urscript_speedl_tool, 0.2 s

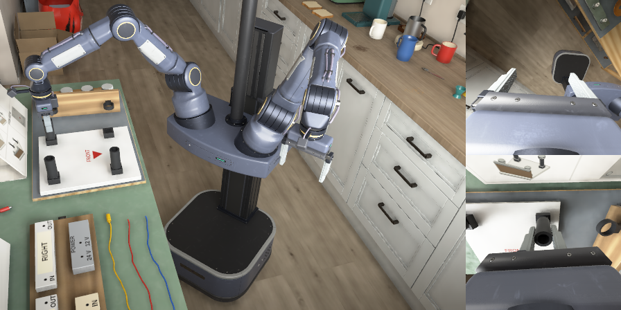R -565 936 1245, 0 100 0, -40 0 92, 31. L 264 765 906, 0 100 0, -86 0 52, 110. Base. Camera 1879, 6 63 78, 100 -9 0

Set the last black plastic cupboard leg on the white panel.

speedl(in_tool([0.000, 0.000, 0.009, 0.00, 0.00, 0.00]), a=5) # right
rq_move(139) # right
speedl(in_tool([0.002, 0.000, 0.001, 0.00, 0.00, 0.00]), a=5) # left
rq_move(0) # left
set_base([0.000, 0.000, 0.00])
